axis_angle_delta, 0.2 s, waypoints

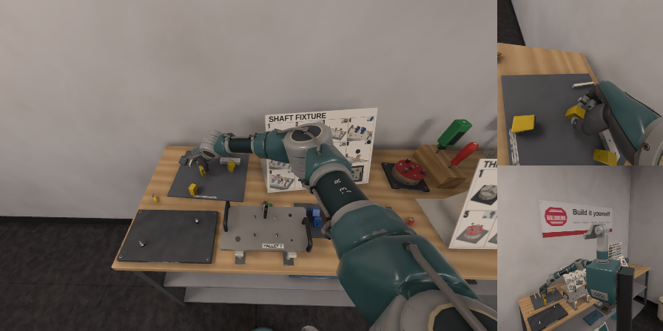R 717 -43 47, 0 0 -100, 95 32 0, 10, tips 15 29 124, 15 64 125, 6 43 74, -10 41 66, -21 39 60. Base. Head -20 47. Camera 130 -30 665, 64 -23 -73, -34 -94 0

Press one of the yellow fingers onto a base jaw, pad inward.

gripper: 0.6; thumb: 0.0 0.2 0.0; index: 0.0 -0.4 0.0; middle: 0.0 0.0 0.0; ring: 0.0 0.1 -0.1; little: 0.0 0.0 0.0
base: 0.0 0.0 0.0
